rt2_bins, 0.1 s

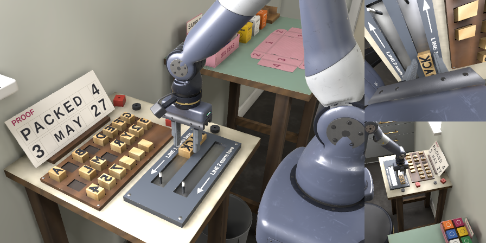R 395 29 40, 0 0 -100, 100 0 0, 44. Base. Camera 37 655 607, 42 -71 -57, -86 -50 -1

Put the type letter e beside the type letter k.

0 140 130 131 128 128 128 153 128 128 128
